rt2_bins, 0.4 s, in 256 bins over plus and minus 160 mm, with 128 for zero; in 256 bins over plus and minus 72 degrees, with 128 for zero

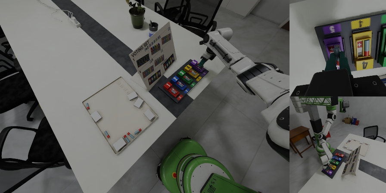R 599 -547 74, 0 0 -100, -2 100 0, 12. Base. Head -42 65. Camera 487 154 658, 31 -28 -91, -67 -74 0

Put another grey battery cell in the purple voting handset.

0 129 129 122 128 128 128 254 128 128 128 128 128
